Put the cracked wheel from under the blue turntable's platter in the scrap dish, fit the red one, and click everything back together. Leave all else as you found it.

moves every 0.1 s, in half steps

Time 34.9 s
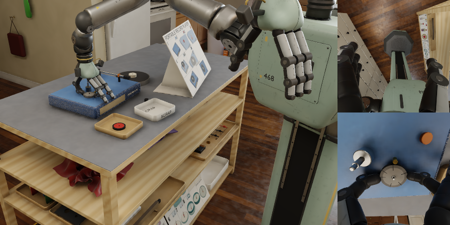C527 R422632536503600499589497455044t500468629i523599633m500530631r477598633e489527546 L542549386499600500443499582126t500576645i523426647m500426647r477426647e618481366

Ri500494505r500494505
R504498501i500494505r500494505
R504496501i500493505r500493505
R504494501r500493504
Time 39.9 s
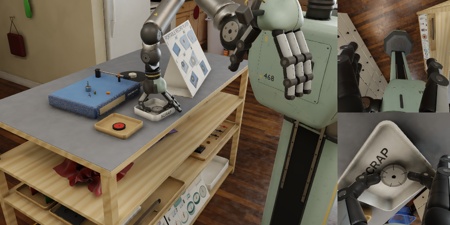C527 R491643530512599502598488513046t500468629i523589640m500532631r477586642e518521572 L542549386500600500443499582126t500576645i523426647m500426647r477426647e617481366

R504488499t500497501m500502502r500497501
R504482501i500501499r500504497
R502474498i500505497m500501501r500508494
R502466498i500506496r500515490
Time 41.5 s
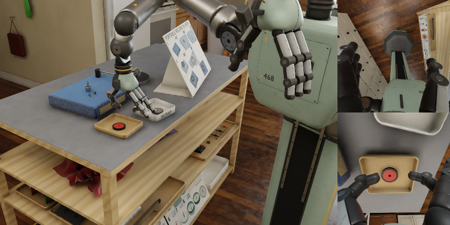C527 R462630503504600499590496456050t500466630i523597634m500533632r477596634e499525558 L542549386499600500443499582126t500576645i523426647m500426647r477426647e618481366

R467514464i500502498e467490454
R481512482e481498475
R495502495498500502500e495498493
hold
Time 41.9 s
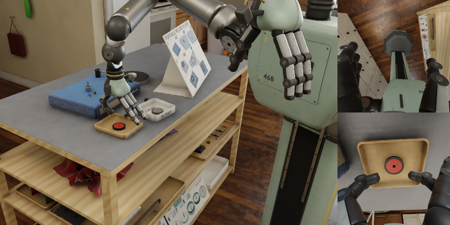C527 R457633498503600499588496453050t500466630i523595635m500533632r477596635e494524551 L542549386500600500443499582126t500576645i523426647m500426647r477426647e618481366

hold
R504524493500504500500
R502548488500508500500i500505496
R502548492
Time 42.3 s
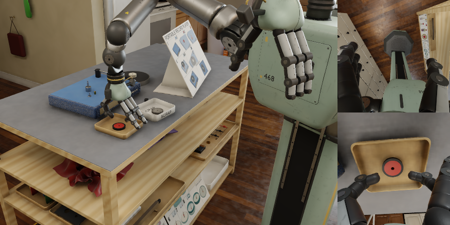C527 R457638496503600498587496450050t500466630i523596635m500533632r477596635e492526549 L543549386499600500443499582126t500576645i523426647m500426647r477426647e618482366

R502536498t500501499i500507494m500498499r500507494
R502518500t500505499m500495499
R504506501t500508499m500495499
R504500499t500509499m500496499
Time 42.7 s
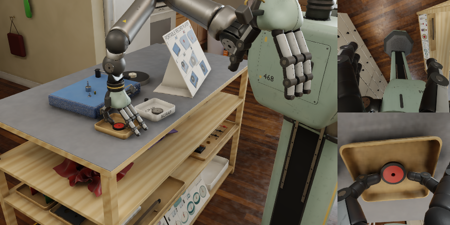C527 R457643496503600498586496450043t500469629i523601631m500530631r477601631e490528548 L542549386500600500443499582126t500576645i523426647m500426647r477426647e618482366

R502500498m500495500r500502498
Rt500502499m500497499
R502502500t500503499i500499501m500493498r500499501
Ri500496503r500496503
Ri500494505r500495504
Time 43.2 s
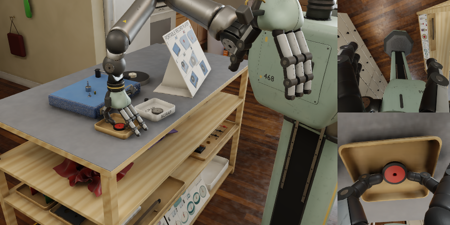C527 R457643496503600498586496450041t500472629i523601631m500530631r477600631e490528548 L542549386499600500443499582126t500576645i523426647m500426647r477426647e618482366

R504498501i500494504r500495504
Ri500494505r500494505
R502496500i500494504m500493498r500494504
R502492500i500493504r500496503
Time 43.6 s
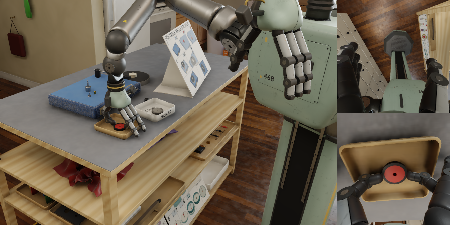C527 R457643496503600498586496450041t500471629i523594637m500530631r477593637e490528548 L542549386500600500443499582126t500576645i523426647m500426647r477426647e618482366

R502488500t500504498i500498502m500492497r500498502
R504486499i500501499r500496503
R504482499t500505498i500503498r500497502
R504476501
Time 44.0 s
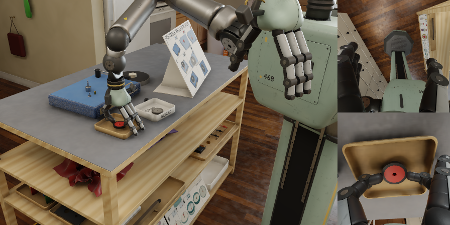C527 R457641496503600498586496450041t500471629i523587641m500530631r477588640e491527549 L542549386500600500443499582126t500576645i523426647m500426647r477426647e618482366

R502472500
R502472500
R502470500
R502472498
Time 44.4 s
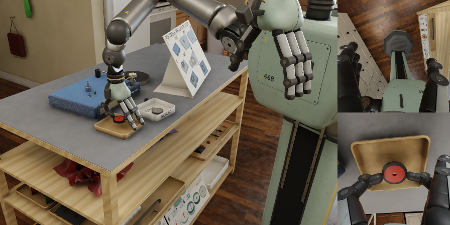C527 R457635496503600498586496450041t500471629i523587642m500530631r477586642e493525550 L542549386500600500443499582126t500576645i523426647m500426647r477426647e618482366

R502482498
R504492501
R504496501500502500500
hold
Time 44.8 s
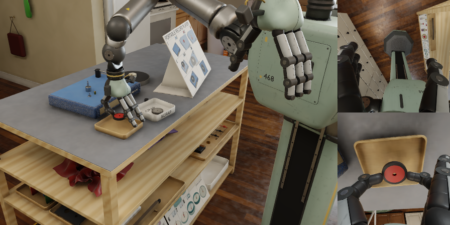C527 R457633496503600498586496449041t500471629i523587641m500530631r477586642e494524550 L542549386500600500443499582126t500576645i523426647m500426647r477426647e618482366

hold
R486486517i500502499m500493498
R470474537500498500500t500504498i500503498m500494498r500504498
R456464554i500504497r500505497
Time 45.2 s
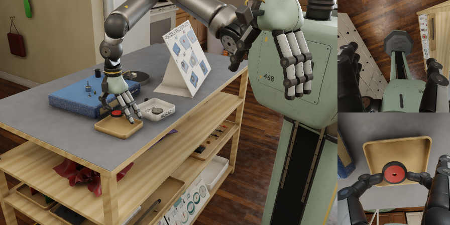C527 R453630500503600498586496450041t500471629i523588641m500530631r477587642e495523552 L542549386500600500443499582126t500576645i523426647m500426647r477426647e618482366

R447458566500496500500t500503499i500504497m500495499r500505496
R442456570r500504497
R442454571502496500500i500500499
R440456571502496500500r500499500
